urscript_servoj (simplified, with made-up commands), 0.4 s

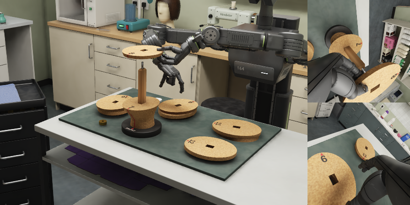R joints 96 57 -90 94 124 -76 -61, 491 -208 997, 0 -2 -100, -9 100 -2, 81, tips 13 -11 103, 20 89 104, 6 90 106, -8 33 56, -18 33 50. L joints 108 8 -95 71 -88 33 10, 650 -164 1184, 54 -83 15, -17 6 98, 8, tips 13 -27 105, 17 -48 105, 4 -47 105, -10 -46 102, -23 -43 92. Torso joints 675. Base. Camera 1923 733 1591, -76 -54 -36, -59 81 2
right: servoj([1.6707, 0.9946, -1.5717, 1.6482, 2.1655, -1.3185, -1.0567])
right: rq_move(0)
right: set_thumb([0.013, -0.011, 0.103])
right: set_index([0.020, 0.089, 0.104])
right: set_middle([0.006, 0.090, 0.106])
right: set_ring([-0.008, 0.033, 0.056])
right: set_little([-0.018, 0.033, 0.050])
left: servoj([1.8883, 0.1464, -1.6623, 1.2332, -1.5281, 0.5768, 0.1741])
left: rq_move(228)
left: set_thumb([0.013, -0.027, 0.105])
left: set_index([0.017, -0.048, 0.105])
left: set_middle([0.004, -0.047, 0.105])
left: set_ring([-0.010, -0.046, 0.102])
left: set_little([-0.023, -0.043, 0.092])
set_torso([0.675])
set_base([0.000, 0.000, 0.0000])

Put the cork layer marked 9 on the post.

right: set_thumb([0.013, -0.012, 0.103])
right: set_index([0.020, 0.090, 0.104])
right: set_ring([-0.008, 0.034, 0.056])
left: servoj([1.8920, 0.1284, -1.6793, 1.2201, -1.5561, 0.5681, 0.2164])
left: rq_move(255)
left: set_thumb([0.012, -0.041, 0.100])
left: set_index([0.017, -0.041, 0.102])
left: set_middle([0.003, -0.043, 0.104])
left: set_ring([-0.011, -0.044, 0.101])
left: set_little([-0.024, -0.043, 0.092])
set_base([0.000, 0.000, -0.0002])
